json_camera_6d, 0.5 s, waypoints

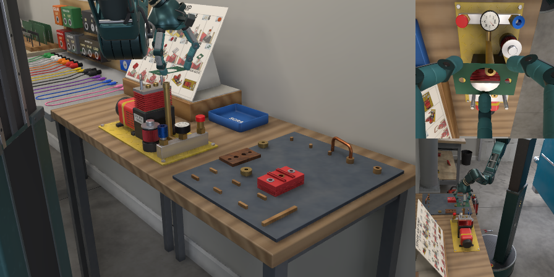R -92 -183 1139, 3 92 39, -99 9 -12, 61, tips 0 -39 153, 34 20 153, -33 19 153. Base. Camera 468, -3 -93 -38
{"arm": {"position": [-0.092, -0.183, 1.139], "rotation": [0.145, 0.379, -0.914, -0.989, 0.085, -0.121], "gripper": 0.061, "thumb": [0.000, -0.039, 0.153], "index": [0.034, 0.020, 0.153], "middle": [-0.033, 0.019, 0.153]}, "base": [0.000, 0.000, 0.000]}

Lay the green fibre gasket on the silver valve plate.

{"arm": {"position": [-0.144, -0.195, 1.192], "rotation": [0.149, 0.391, -0.908, -0.988, 0.085, -0.125], "gripper": 0.058, "thumb": [0.000, -0.038, 0.152], "index": [0.033, 0.019, 0.152], "middle": [-0.030, 0.017, 0.153]}, "base": [0.000, 0.000, -0.001]}
